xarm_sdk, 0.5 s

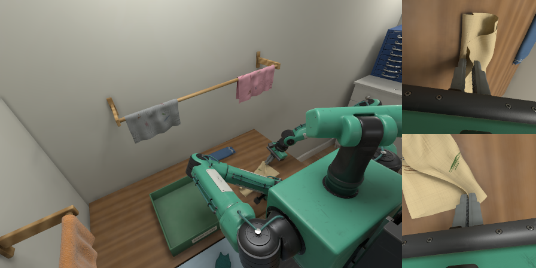R 537 -233 809, 24 43 -87, 96 -1 27, 2. L 429 -51 809, 71 -1 -71, 71 0 71, 11. Base. Camera -105 431 1730, 74 -30 -60, -46 -88 -13
right.set_servo_cartesian([537.4, -233.1, 809.0, 162.9, -24.5, 97.0])
right.set_gripper_position(14)
left.set_servo_cartesian([428.6, -51.4, 808.7, 134.9, 0.5, 89.9])
left.set_gripper_position(86)
base.move(0.0, 0.0, 0.0)

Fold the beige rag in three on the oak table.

right.set_servo_cartesian([537.4, -233.1, 809.0, 162.8, -24.4, 97.0])
right.set_gripper_position(22)
left.set_servo_cartesian([429.1, -51.6, 808.4, 134.9, 0.5, 89.9])
left.set_gripper_position(63)
